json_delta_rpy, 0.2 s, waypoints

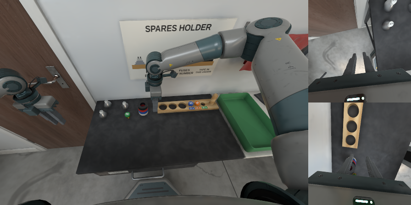R 538 -35 913, -1 0 -100, -100 -1 1, 50. L 467 446 913, 1 -1 -100, -4 -100 1, 26. Base. Head -4 50. Camera 132 -3 1425, 64 -5 -77, -7 -100 0

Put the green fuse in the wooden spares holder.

{"right": {"position": {"x": -1.5, "y": 51.3, "z": 1.1}, "rotation": {"roll": 0.3, "pitch": -0.1, "yaw": 0.1}}, "left": {"position": {"x": 0.0, "y": -0.1, "z": 0.1}}}
